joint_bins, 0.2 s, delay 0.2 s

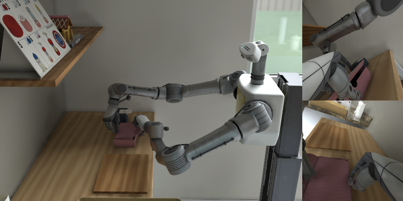R joints 69 24 -33 53 77 -84 -28, 781 -110 902, -22 -2 -97, 45 89 -12, 0, tips 17 42 132, 18 59 133, 7 48 72, -11 45 63. L joints 61 33 -80 94 -24 -21 95, 654 -141 911, 39 -53 -76, -45 61 -65, 49, tips 11 -6 134, 16 -96 135, 7 -47 80, -10 -44 71. Torso joints 671. Base. Camera 402 1596 1784, 10 -92 -37, -99 -10 -1

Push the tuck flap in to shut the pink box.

128 128 128 128 128 128 128 12 128 127 128 128 130 129 128 128 129 128 128 130 161 135 103 154 180 93 127 121 128 128 128 128 128 128 128 128 128 128 128 128 127 128 128 128
